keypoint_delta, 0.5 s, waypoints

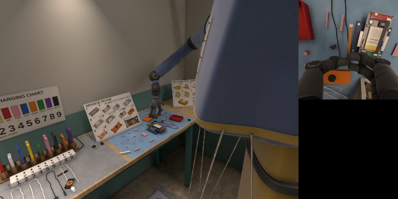R 33 610 1258, 0 100 0, -63 0 -77, 0, tips 0 -11 158, 15 9 159, -15 10 160. Base. Camera 676, -2 33 94, 100 5 0

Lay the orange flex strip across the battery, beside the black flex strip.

R480514426502500499499500502t500502499i500498499m500498499 B500500500
